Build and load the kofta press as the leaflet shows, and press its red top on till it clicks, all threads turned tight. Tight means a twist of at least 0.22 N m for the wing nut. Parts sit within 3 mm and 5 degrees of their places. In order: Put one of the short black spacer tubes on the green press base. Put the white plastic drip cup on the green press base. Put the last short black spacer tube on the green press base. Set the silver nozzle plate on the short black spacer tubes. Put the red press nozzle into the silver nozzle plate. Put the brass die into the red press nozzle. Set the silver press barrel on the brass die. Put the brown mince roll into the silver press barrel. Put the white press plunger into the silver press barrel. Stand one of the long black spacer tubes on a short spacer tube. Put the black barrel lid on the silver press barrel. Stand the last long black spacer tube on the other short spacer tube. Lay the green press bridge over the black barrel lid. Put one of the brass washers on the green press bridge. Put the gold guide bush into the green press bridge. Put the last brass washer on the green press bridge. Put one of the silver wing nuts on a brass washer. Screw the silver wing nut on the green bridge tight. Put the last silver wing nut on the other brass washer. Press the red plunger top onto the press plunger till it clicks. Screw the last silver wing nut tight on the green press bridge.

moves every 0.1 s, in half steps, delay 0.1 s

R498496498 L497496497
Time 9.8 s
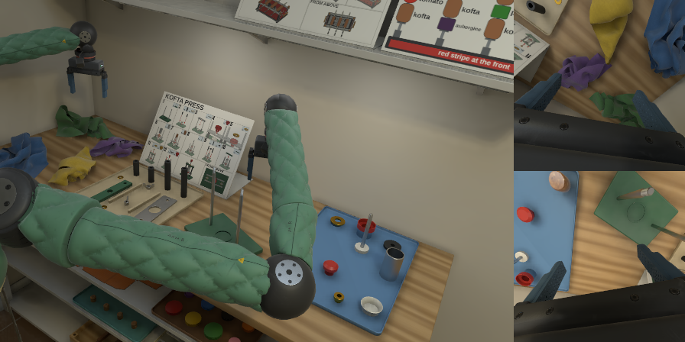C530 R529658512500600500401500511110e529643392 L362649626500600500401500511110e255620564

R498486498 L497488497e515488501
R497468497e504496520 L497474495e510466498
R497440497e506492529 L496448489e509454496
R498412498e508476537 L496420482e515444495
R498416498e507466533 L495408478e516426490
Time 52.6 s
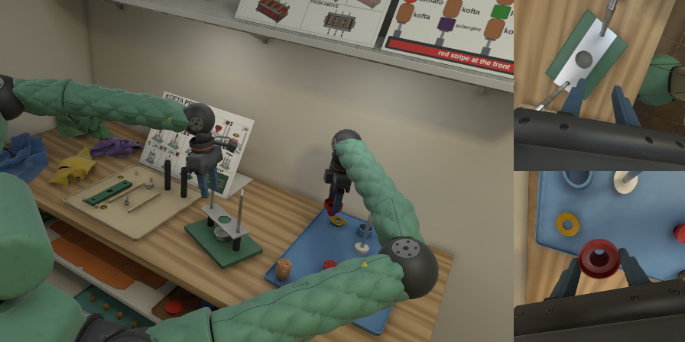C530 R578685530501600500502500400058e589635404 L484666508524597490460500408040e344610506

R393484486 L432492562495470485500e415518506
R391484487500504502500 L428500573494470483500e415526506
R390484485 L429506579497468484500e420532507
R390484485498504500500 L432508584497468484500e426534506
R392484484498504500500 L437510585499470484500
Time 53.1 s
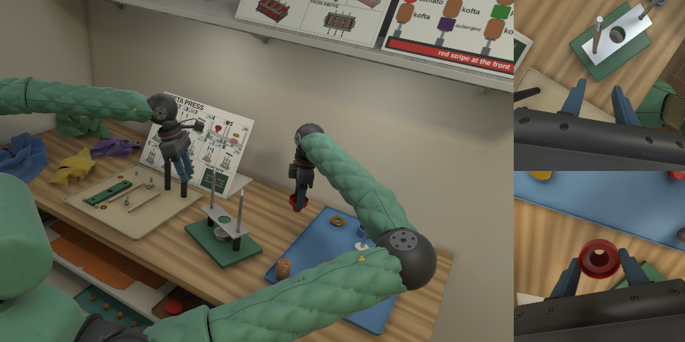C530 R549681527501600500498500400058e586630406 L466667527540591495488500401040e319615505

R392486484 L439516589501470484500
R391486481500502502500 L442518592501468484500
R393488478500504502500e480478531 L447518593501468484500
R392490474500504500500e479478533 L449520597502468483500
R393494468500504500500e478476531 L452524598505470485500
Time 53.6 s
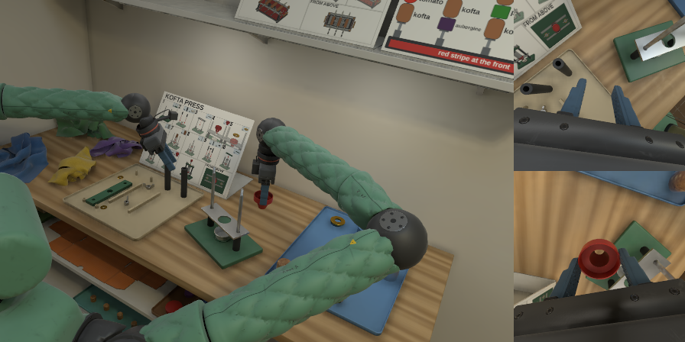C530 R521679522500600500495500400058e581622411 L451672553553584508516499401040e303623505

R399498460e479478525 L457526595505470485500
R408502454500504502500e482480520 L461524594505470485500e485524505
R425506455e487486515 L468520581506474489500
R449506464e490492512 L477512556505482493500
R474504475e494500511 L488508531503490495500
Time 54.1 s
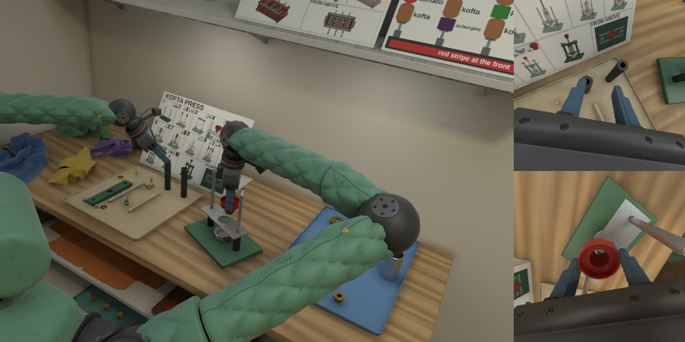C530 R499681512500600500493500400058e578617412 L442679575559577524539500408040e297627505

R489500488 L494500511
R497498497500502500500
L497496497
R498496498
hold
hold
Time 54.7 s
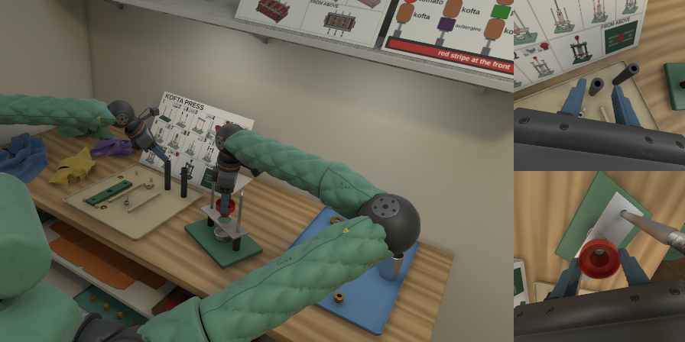C530 R498681511500600500492500400058e578617412 L442680577559577526540500408040e297627505

L500498498
hold
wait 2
R498504498
R498510498
R500514498
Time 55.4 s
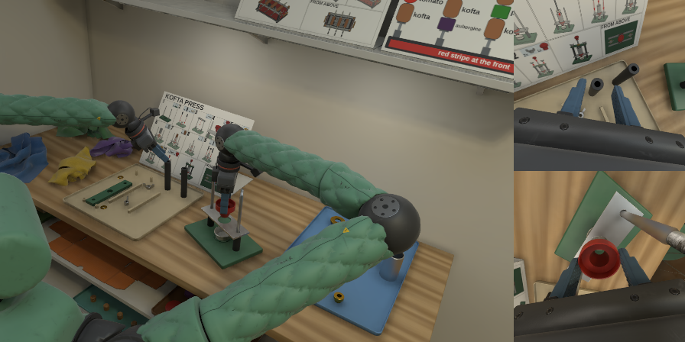C530 R498682511500600500492500400058e578617412 L442680577559577526540500408040e297627505

R500512498
R498512498500498500500
R496514499
R498522498
R498526498
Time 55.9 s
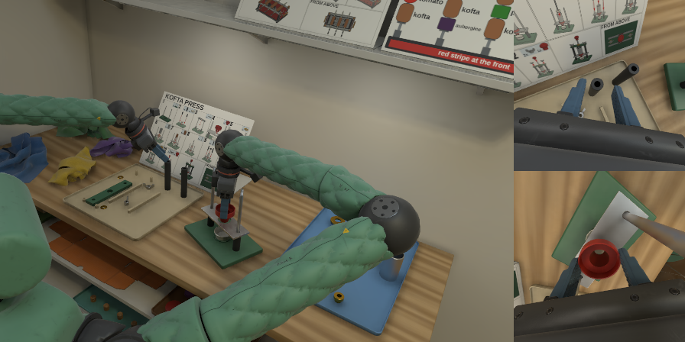C530 R498687511500600500493500400058e578619413 L442680577559577526540500408040e297627505

R498524498
R498514498
R497504497
hold
hold
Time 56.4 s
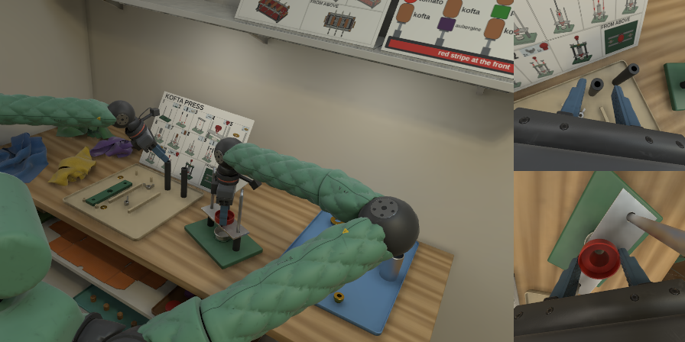C530 R498692511500600500493500400058e579620414 L442680577559577526540500408040e297627505

hold
R500498500500500500513 L500496498
hold
R498498498
hold
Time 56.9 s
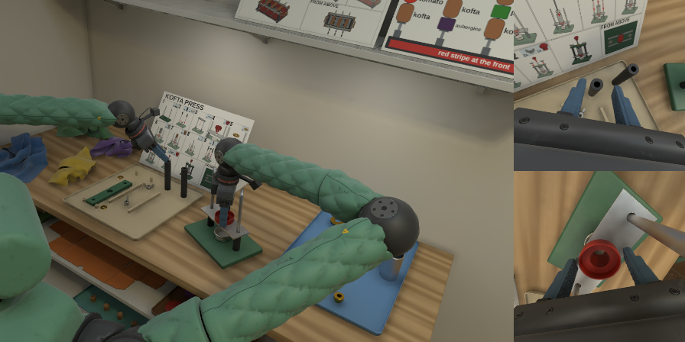C530 R498692511500600500493500400071e579620414 L442680577559577526540500408040e297627505

R498488498
R498472498
R498444500e491490508
R499416504e487480505
R506396509500502498500e482472504
R516390515
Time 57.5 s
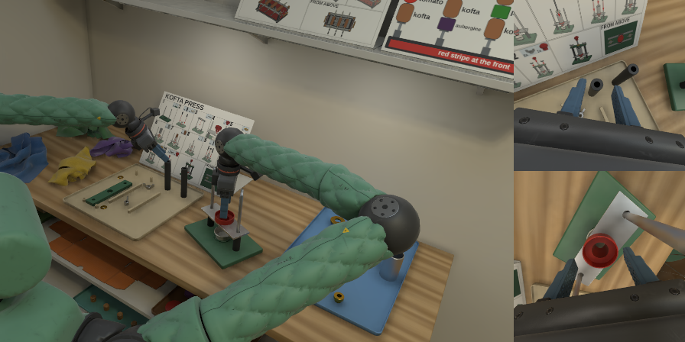C530 R499679512500600500493500400071e577615412 L442680577559577526540500408040e297627505

R535404521500502500494
R562426530
R583460533
R594496535e514526507
R595524535e519538510
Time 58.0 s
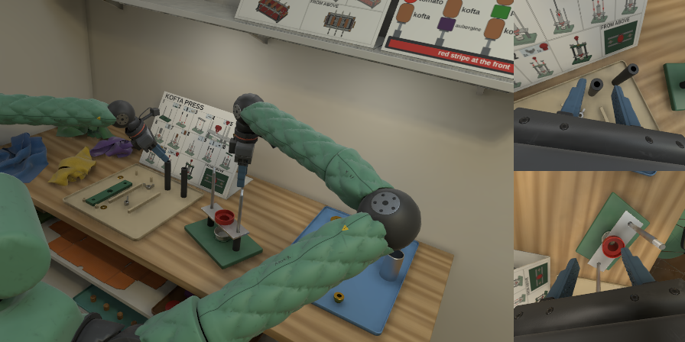C530 R514661519500600500491500400065e578615409 L442680577559577526540500408040e297627505

R593542531
R590550528
R590552528502502498500
R588552530
R588552528
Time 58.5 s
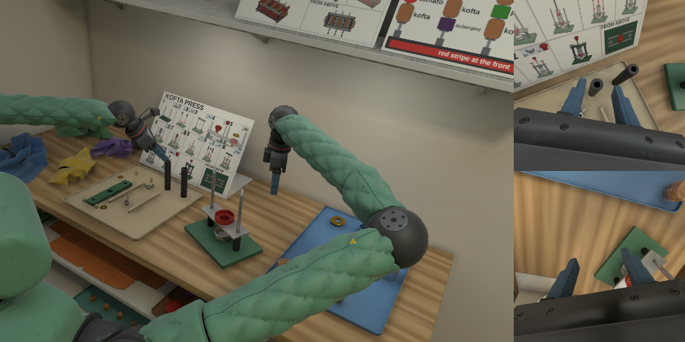C530 R539673528500600500491500400065e583624409 L442680577559577526540500408040e297627505

R592550529e511536520
R590548530e507536525
R592546529500502500500
R590544530
R590542530
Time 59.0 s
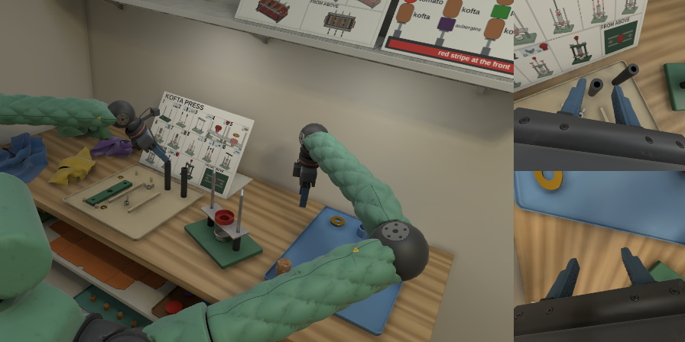C530 R564687536499600499490499401065e585632411 L442680577559577526540500408040e297627505

R593540531
R595538533
R593536531
R577528526
R555518517
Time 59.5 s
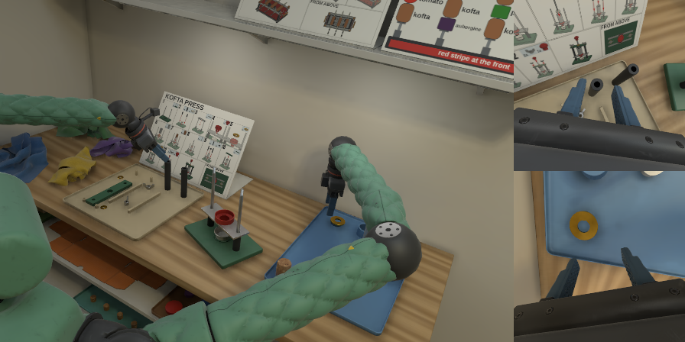C530 R589699544499600499490499401065e585637418 L442680577559577526540500408040e297627505

R529506510
hold
hold
hold
hold
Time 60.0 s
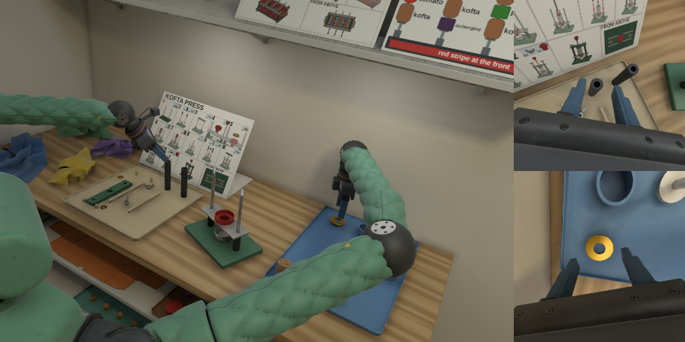C530 R595701547500600499490499401065e584638420 L442680577559577526540500408040e297627504

R500506498
R500518498502502500500
R497530497
R497538497
R498532498e493506524
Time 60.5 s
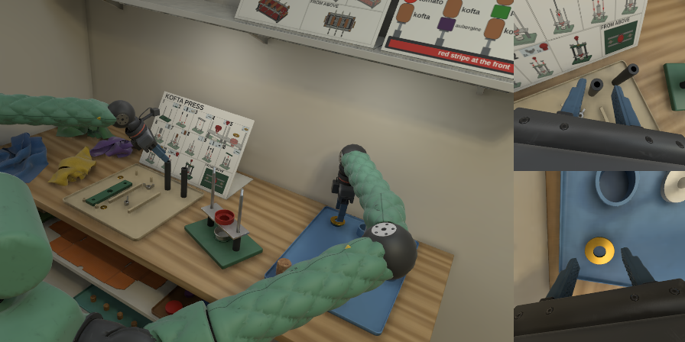C530 R595706546500600500489500401065e585640419 L442680577559577526540500408040e297627504

R498518498e489494525
R498502498
hold
hold
R498498498500500500481
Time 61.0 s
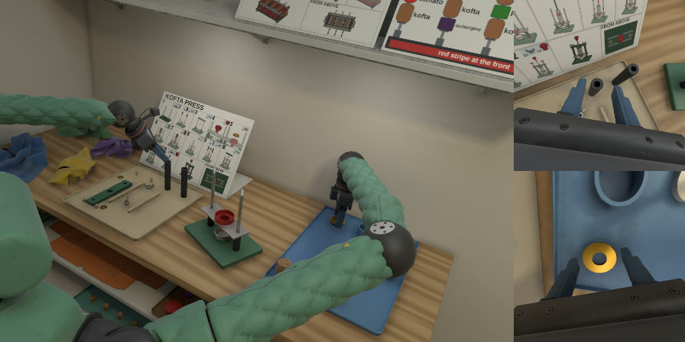C530 R595710546500600500489500401065e585638420 L442680577559577526540500408040e297627505

hold
hold
hold
hold
hold
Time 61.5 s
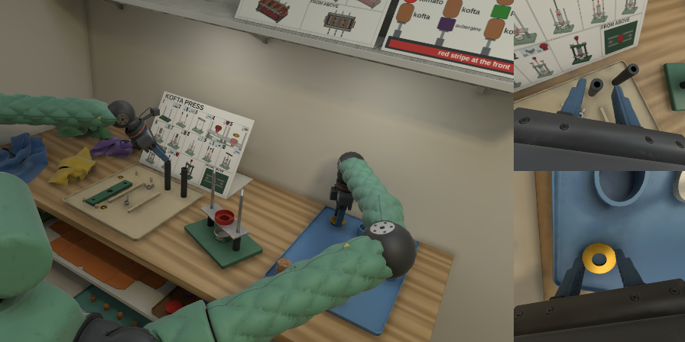C530 R595710547500600500489500401047e584638420 L442680577559577526540500408040e297627505

hold
hold
R499492496
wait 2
R498496498
hold
R498492498
R497478497
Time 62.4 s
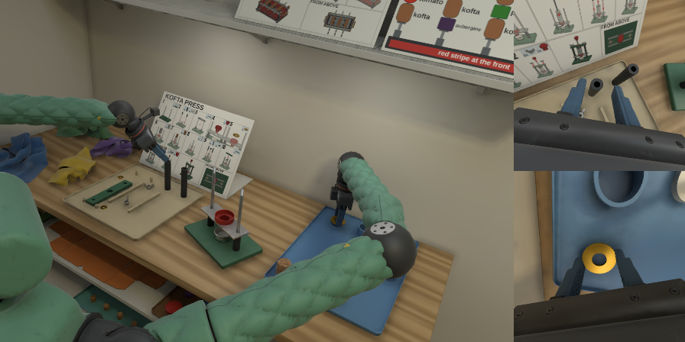C530 R595710546500600500489500401047e585638420 L442680577559577526540500408040e297627505

R491464496
R460452486
R429446476
R412448470
R401452468
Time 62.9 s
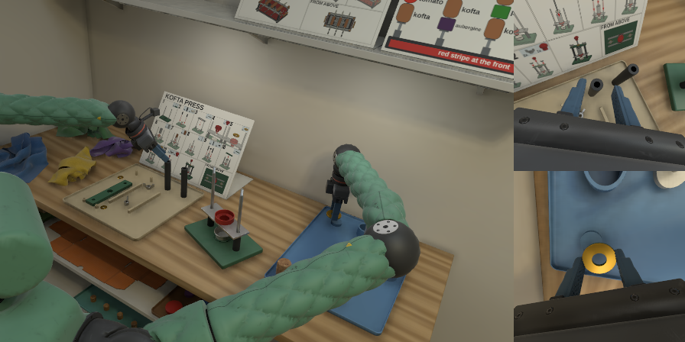C530 R585700543500600500489500401047e585633415 L442680577559577526540500408040e296627504

R399456469 L498498498
R397458469
R398462471
R398464471
R394464472
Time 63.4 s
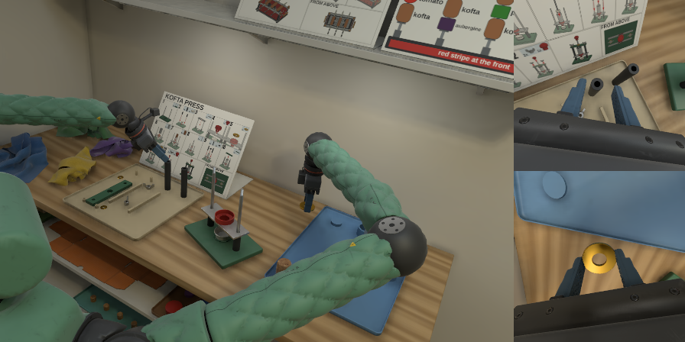C530 R559691536500600500489501401047e583627410 L442680577559577526540500408040e297627505

R396468473e483478518
R396472473e482478520
R393474470e480476523
R394476466500500500500e478474523
R393480462e478474521
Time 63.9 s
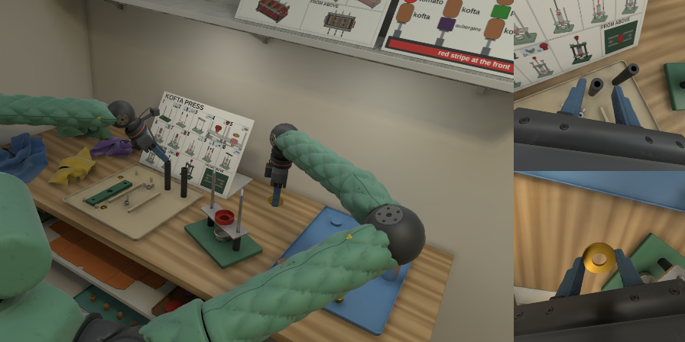C530 R531684528500600500489500401047e580620411 L442680577559577526540500408040e297627505

R398488456e480478521
R397494451e481478518
R406500445e483482516
R418506444498500500500e486486513
R439508454
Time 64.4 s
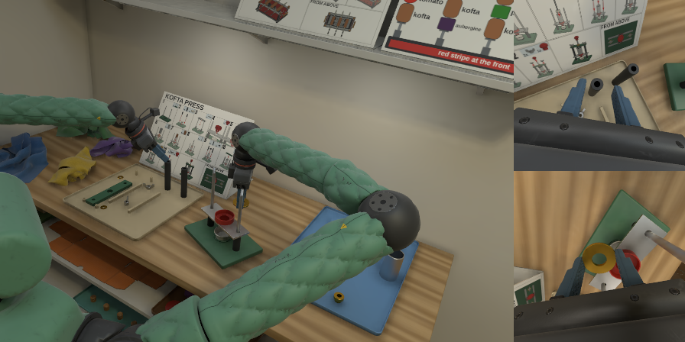C530 R506683516501600500489501401047e576614412 L442680577559577526540500408040e297627505

R460506468
R482502483
hold
hold
hold
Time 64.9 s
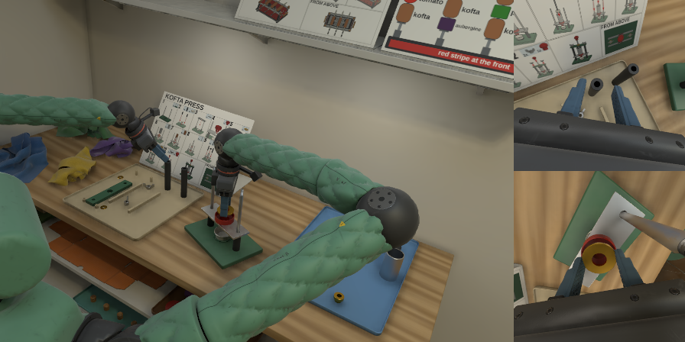C530 R499684510501600500489500401047e576613411 L442680577559577526540500408040e297627505

R498504498
R496512501
R498516500500500498500
R498514498
hold
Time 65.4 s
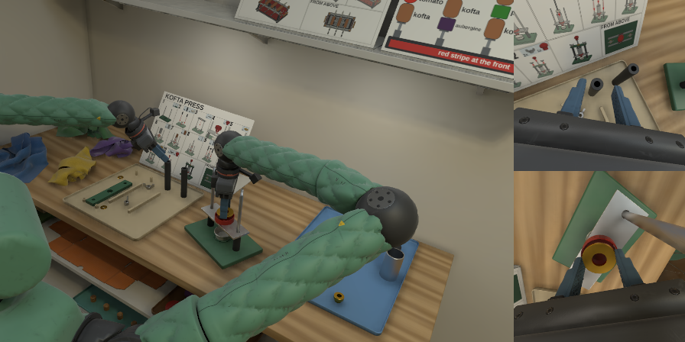C530 R499687511501600499489500401047e575613413 L442680577559577526540500408040e297627505

hold
hold
R498498498500500500513
hold
hold
hold
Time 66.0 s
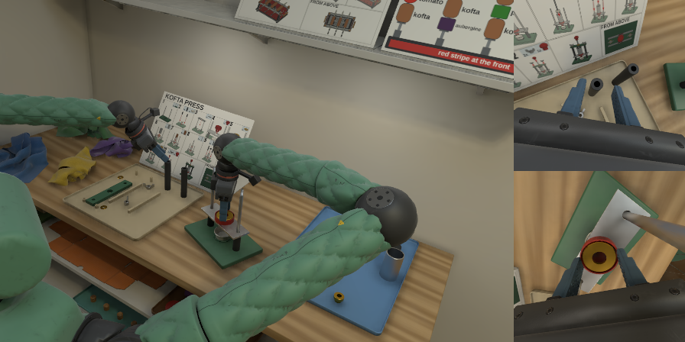C530 R498688511501600499489499401060e575613413 L442680577559577526540500408040e297627505

R499488494
R498474490
R495452477
R488432454
R486420435e508492461
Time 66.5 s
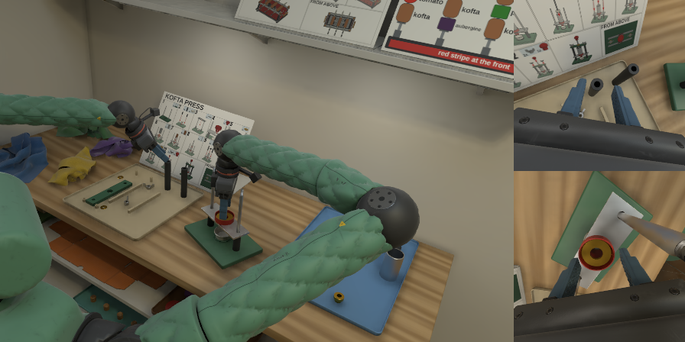C530 R498682507501600499489500401060e576611408 L442680577559577526540500408040e297627505

R489414429e511496457
R500418426500500500508
R513418426
R535428425
R557446430
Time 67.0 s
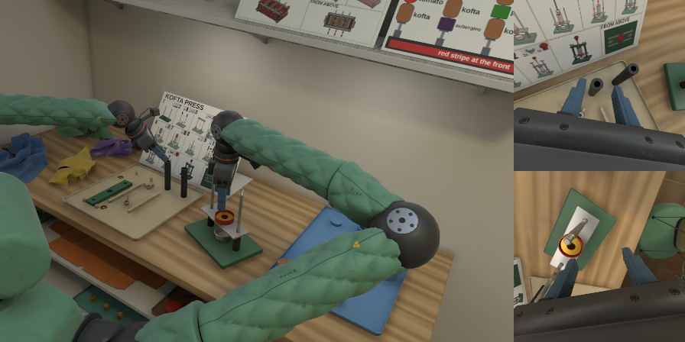C530 R499661488501600500489501401068e581613390 L442680577559577526540500408040e297627505

R580468444
R595490459e544580449
R602508472e543590460
R604520481498500500500
R604526488
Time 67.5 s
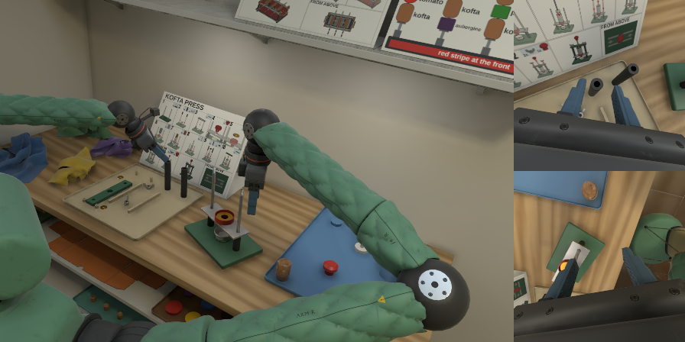C530 R522657477500600500489500401068e592635375 L442680577559577526540500408040e297627505

R604528490
R605528492
R607530495
R606532499
R607532501
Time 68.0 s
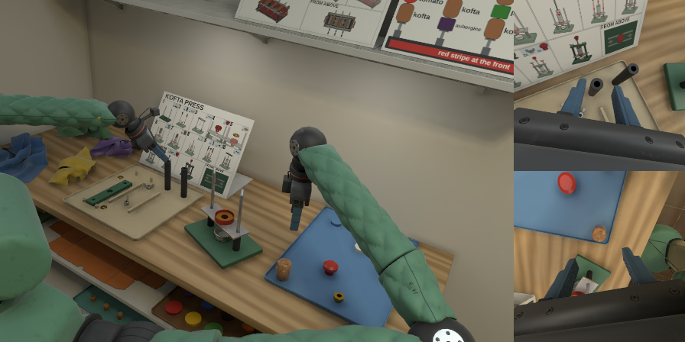C530 R550665475500600500489500401068e598656366 L442680577559577526540500408040e297627505

R603530502
R606530506
R606530510
R607530512
R605530514
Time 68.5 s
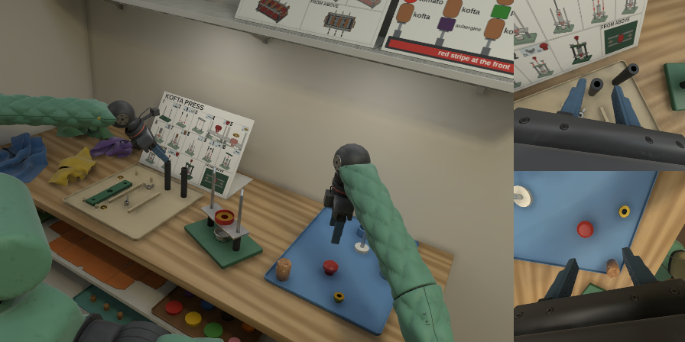C530 R578674477500600499489499401068e600669363 L442680577559577526540500408040e297627505

R606530516
R604530518
R603528521502500498500
R603528523e500482518
R603528523
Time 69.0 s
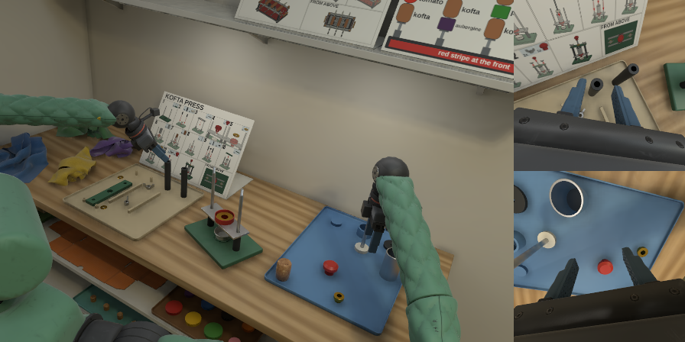C530 R606682482500600500489500401068e600670364 L442680577559577526540500408040e297627505

R584526519
R560514512
R534506505
hold
hold
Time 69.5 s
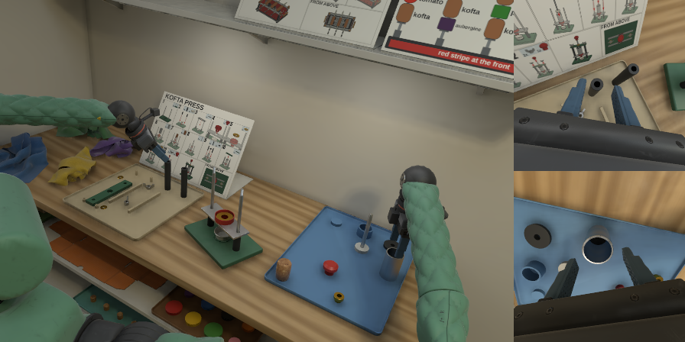C530 R623687486500600500489500401068e600667366 L442680577559577526540500408040e296627505

hold
R500506498
R500518498
R500532498
R498536498
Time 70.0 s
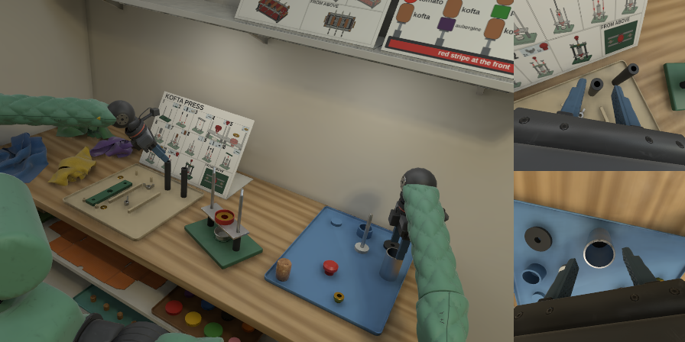C530 R623691486501600500489500401068e600669365 L442680577559577526540500408040e297627505

R498530498
R498518498
hold
hold
R498496498500500502476
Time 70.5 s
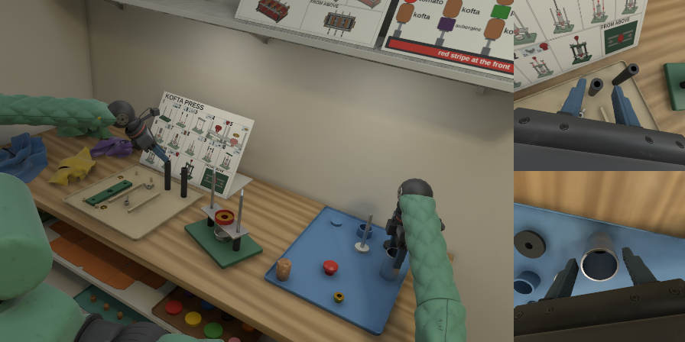C530 R623697486501600500489500401068e600671365 L442680577559577526540500408040e296627505

hold
hold
hold
hold
hold
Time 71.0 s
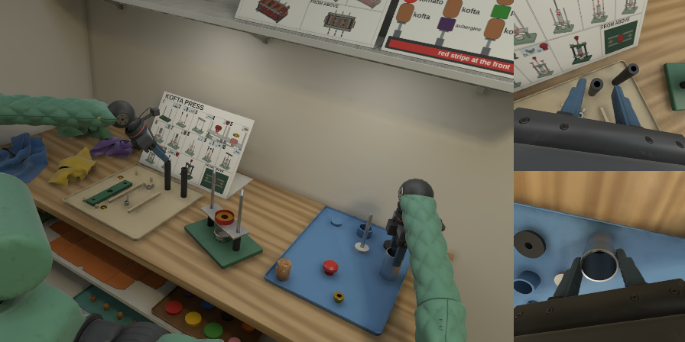C530 R623697486500600500489500401051e600671365 L442680577559577526540500408040e296627505

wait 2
R497480497
R490462500
R459450511
R427446522
R406448529e495446532
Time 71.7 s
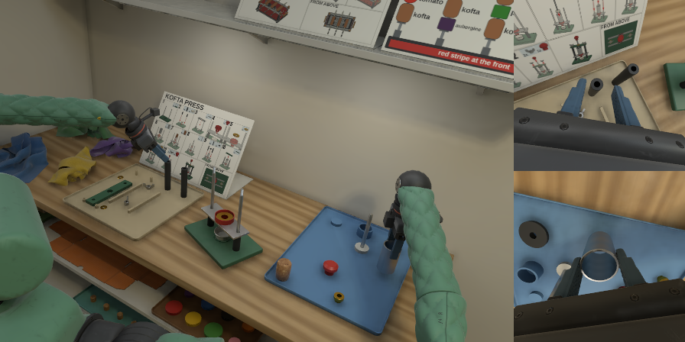C530 R616689489500600500489500401051e599665367 L442680577559577526540500408040e296627505

R399454532e493446534
R399460532
R399462532
R399462532502502500500
R397464533
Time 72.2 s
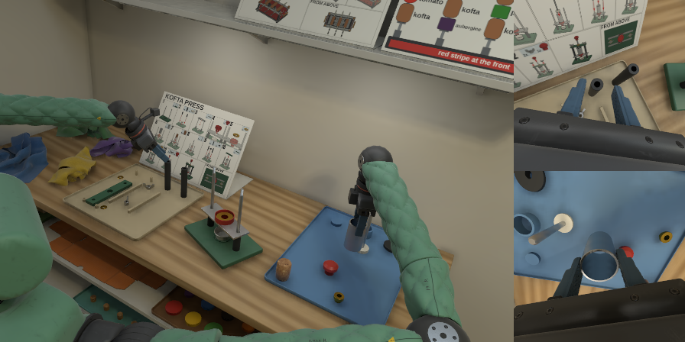C530 R590679498500600500489500401051e597651374 L442680577559577526540500408040e297627505

R395466533e482436549
R397468533e480440551
R395468533e477436556
R397468533e473434557
R394468531e470434560
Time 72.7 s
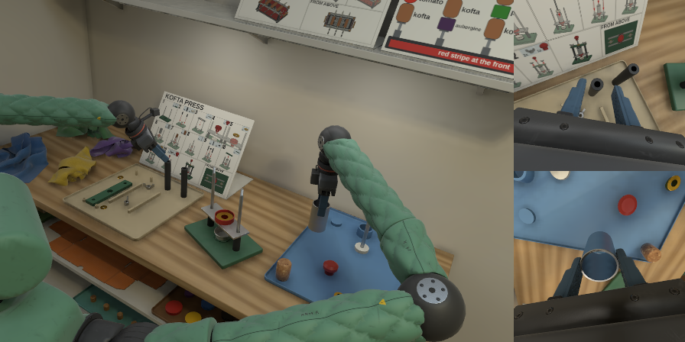C530 R562671507501600500488501401051e592635385 L442680577559577526540500408040e297627505

R394470531500502502500e468438558
R393472527e466442559
R388476522e464444559
R388484514e465450555
R390488510e464454553
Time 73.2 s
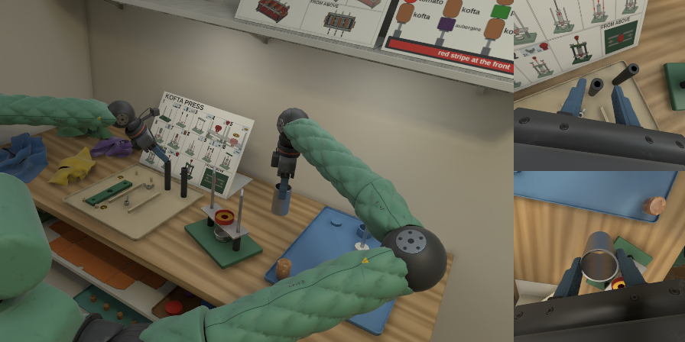C530 R533666514500600500487500401051e583620397 L442680577559577526540500408040e297627505

R390494501e466458550
R389500495502502500500e465460548
R391508487e465464546
R400512483e470472541
R423510484
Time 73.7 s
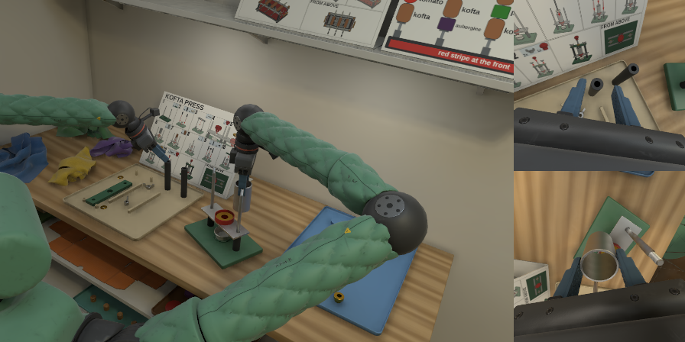C530 R505668512501600501486501401051e575610407 L442680577559577526540500408040e297627505

R450508486
R477502491
R493498495
hold
hold
